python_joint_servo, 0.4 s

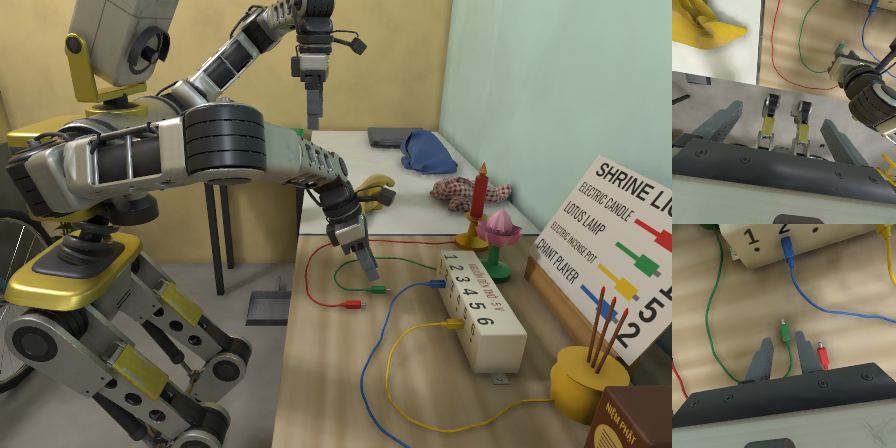R joints 108 21 -118 100 -103 61 -97, 511 -63 53, 42 1 -91, 2 -100 0, 32. L joints 134 27 -103 91 -51 98 -117, 392 95 308, 0 0 -100, 0 -100 0, 110. Torso joints 282. Base. Camera 463 -799 478, -3 91 -41, 100 4 1
right.servo_j([1.879, 0.365, -2.063, 1.747, -1.805, 1.064, -1.687])
right.gripper.move(0.032)
left.servo_j([2.346, 0.471, -1.790, 1.595, -0.885, 1.710, -2.045])
left.gripper.move(0.110)
torso.move(0.282)
base.move(0.000, 0.000, 0.000)

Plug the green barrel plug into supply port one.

right.servo_j([1.807, 0.342, -2.087, 1.684, -1.861, 1.017, -1.675])
